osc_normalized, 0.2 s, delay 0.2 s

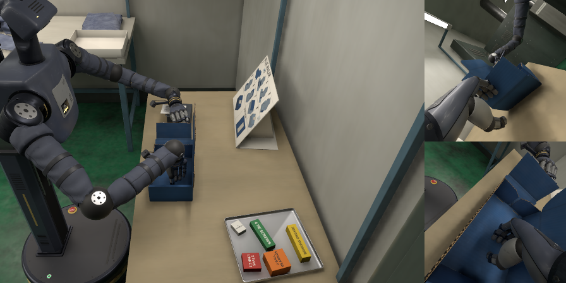R 497 -109 801, 1 -22 -98, -1 98 -22, 28, tips 15 25 124, 21 68 125, 4 69 125, -12 68 121, -27 71 109. L 513 150 852, 26 -69 -67, 0 70 -72, 55, tips 15 -12 125, 21 -81 125, 4 -81 126, -12 -82 122, -28 -84 109. Base. Camera 574 -1066 1780, 6 78 -63, 100 -4 4

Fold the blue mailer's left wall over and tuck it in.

[-0.001, -0.002, 0.000, 0.000, 0.000, 0.000, 0.07, 0.000, 0.000, 0.000, 0.000, 0.000, 0.000, 0.000, 0.000, 0.000, 0.000, 0.000, 0.000, 0.000, 0.000, 0.000, 0.001, -0.196, 0.044, -0.046, 0.010, -0.001, -0.14, 0.000, 0.000, 0.000, 0.000, 0.000, 0.000, 0.000, 0.000, 0.000, 0.000, 0.000, 0.000, 0.000, 0.000, 0.000, 0.000, 0.000, 0.000]
